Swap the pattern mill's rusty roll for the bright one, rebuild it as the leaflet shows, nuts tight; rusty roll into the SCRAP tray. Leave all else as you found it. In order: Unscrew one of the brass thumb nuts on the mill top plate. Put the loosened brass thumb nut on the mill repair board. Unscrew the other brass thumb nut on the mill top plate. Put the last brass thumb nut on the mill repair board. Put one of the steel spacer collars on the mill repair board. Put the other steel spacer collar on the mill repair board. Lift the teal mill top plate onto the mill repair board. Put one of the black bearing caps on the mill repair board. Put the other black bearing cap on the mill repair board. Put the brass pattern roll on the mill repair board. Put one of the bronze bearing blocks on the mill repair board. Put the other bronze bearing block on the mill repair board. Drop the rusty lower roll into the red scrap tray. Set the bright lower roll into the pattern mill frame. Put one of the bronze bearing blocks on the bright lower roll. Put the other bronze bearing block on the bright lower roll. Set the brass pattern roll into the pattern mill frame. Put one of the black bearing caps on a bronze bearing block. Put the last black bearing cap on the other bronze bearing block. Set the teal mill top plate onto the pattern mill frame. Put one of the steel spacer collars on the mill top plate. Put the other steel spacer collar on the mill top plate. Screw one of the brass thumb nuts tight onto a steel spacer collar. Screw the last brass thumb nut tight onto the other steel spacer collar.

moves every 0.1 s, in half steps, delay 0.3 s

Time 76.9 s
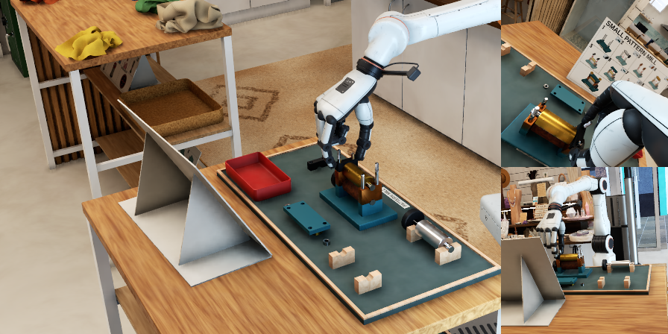C527 R534719673500600500409500458030t521530677i521601678m509562605r486557593l469556584e664650708

Rt501519496i502484496
Rm500500495r500500496l501501496
Ri501484497m500500495r500500496l501501497
R501496502r500500496l501501497
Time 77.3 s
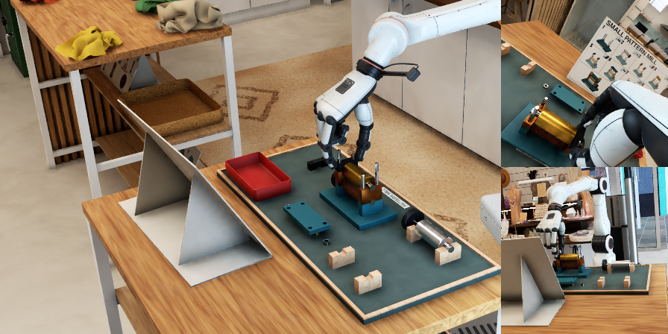C527 R533719673500600500409500458028t521532677i522600678m509561602r486557591l470556582e664650708

R503476501m500500496r499501496l500501497
R503454501m500500496r499501496l500501497
R501440502
R501436506i503483496m500501496r500501496l500501497
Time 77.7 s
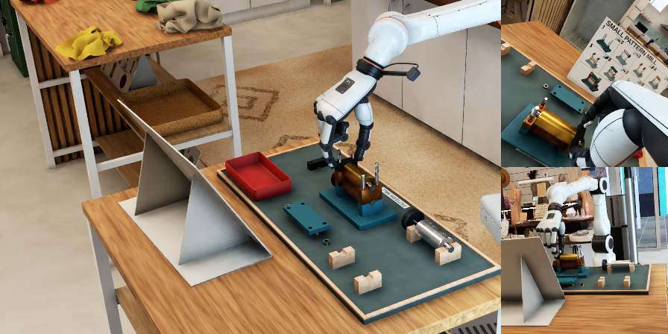C527 R533718673500600500409500458027t521532676i521600678m509561596r486557586l470558577e664650708

R496438527
R488446551
R481472575m500502498r500502499l500500499
R476498593
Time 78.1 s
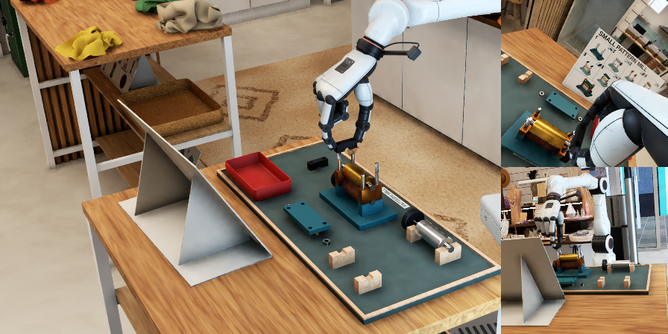C527 R533705674500600500409500458027t521532676i522600678m509562591r486558581l469559574e664650708

R475526596
R478548588r499501499
R482568575
R486582559
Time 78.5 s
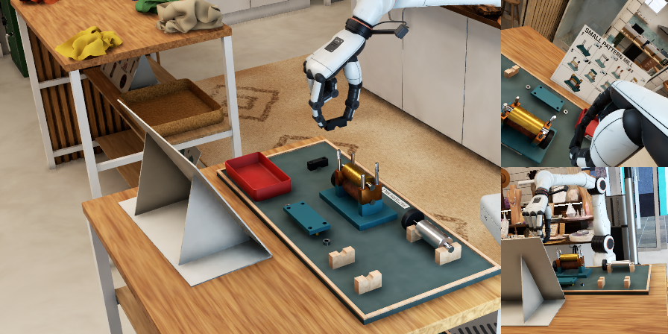C527 R528700691500600500409500458028t521532676i522600678m509564589r486560580l469559572e660650708

R489594544
R493600531
R498598517
R500592509
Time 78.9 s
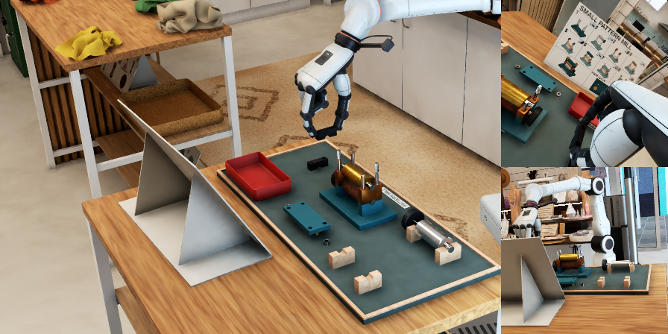C527 R524716705500600499409500457028t521532676i522600678m509564589r485561579l469559572e655650709

R502568504
R503542501
R503518501
hold
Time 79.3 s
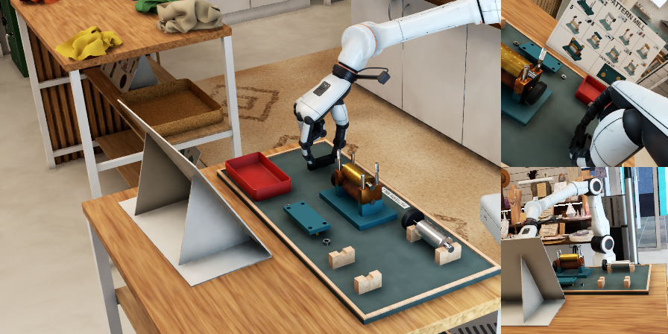C527 R523736709501600500409501457028t521532676i522600678m509564589r485561579l469559572e651650710

hold
Rt502513498i501488498
Rt500505499i500496499
Rt500499500i500501500
R501496502t500499500
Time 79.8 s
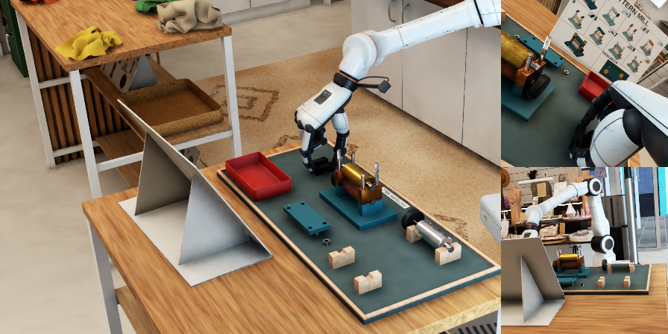C527 R524740709500600500409500458028t521532676i522599678m509564589r485561579l469559572e650650710

R501474502t500498500i501501500
R502448499t500504500i500498500m499498517r500497514l501496512
R504424495503500501500t500510499i500492499m499498514r500497512l502497510
R506410490505500502500t501516497i501486497m500499506r500499505l501499504
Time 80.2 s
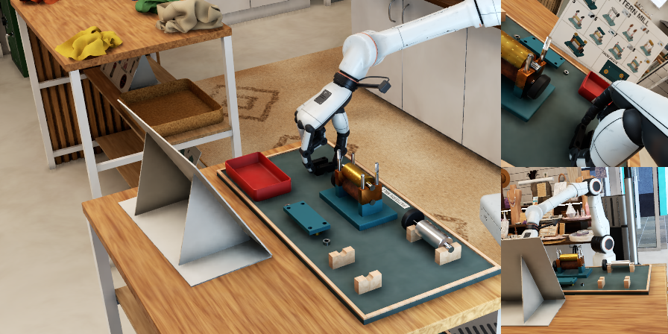C527 R524739709500600500409500458031t521530677i522601678m509564589r485561579l469559572e650650710

R510406479505500502500t500499500i499501500m500500503r500500503l500500503
R513410469505500502500m500500503
R518420452505498502500i499508502l500500503
R524432438505498502500m500500502r500500502l501500501
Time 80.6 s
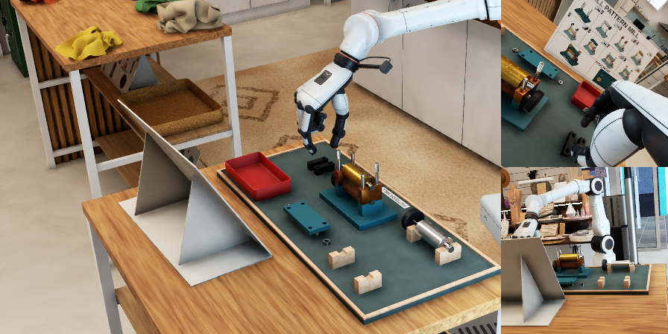C527 R524724708499600502409500458017t522540675i522593677m509562601r486558590l470556581e654650709

R528452424
R530470415503500501500
R531486407504500503500
R533496406504500503500
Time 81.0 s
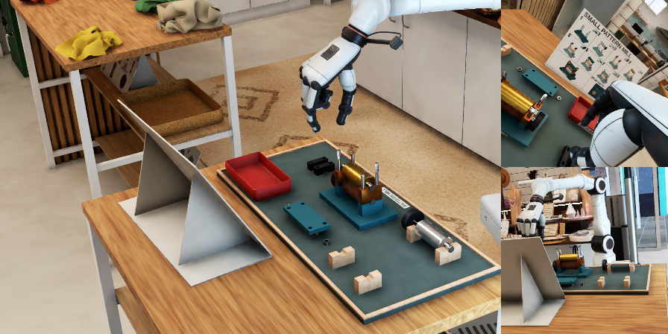C527 R527706698497600506410500457026t521533676i522600678m509562604r486557593l469556584e660650708

R534502408504498503500
R530506415504498503500
R524516433
R516522458500500500500
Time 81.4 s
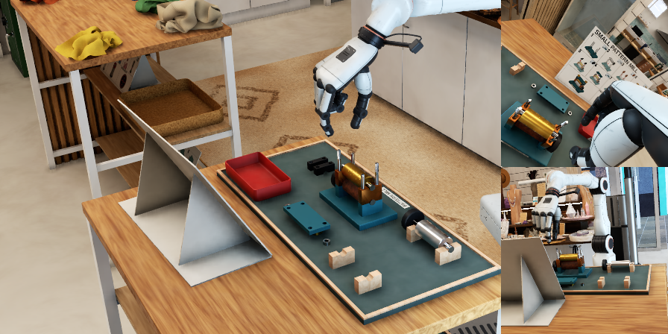C527 R534702678495599510409500458026t521533676i522600678m509561605r486557594l470555585e666650709

R510516479
hold
hold
hold
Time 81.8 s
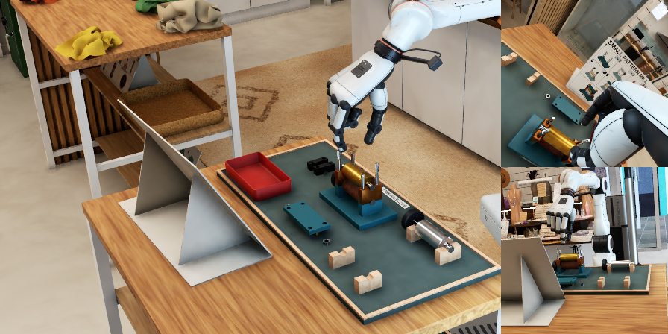C527 R539704663494599513410500457026t521533676i522600678m509561605r486557594l470555585e667650710

hold
hold
R500500504
hold
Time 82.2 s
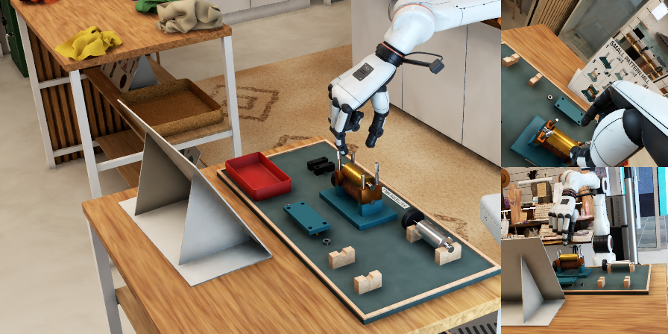C527 R539705661494599512410500457026t521533676i522600678m509561605r486557594l470555585e667650710

R502502504
hold
hold
R502528504
